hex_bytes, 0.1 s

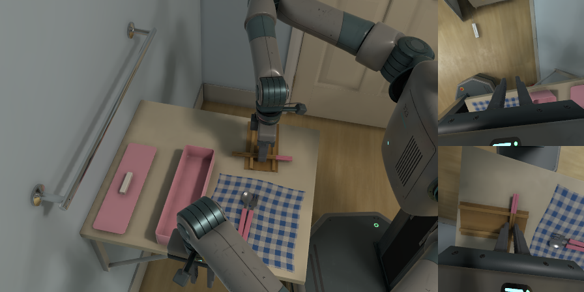R 146 1035 798, 0 100 0, -10 0 -99, 14. L -21 946 381, 0 100 0, -97 0 25, 26. Base. Camera 1057, 1 78 63, 100 -2 0

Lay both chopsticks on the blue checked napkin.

8018017A6800800800FF0800800800800800800CBD800800800
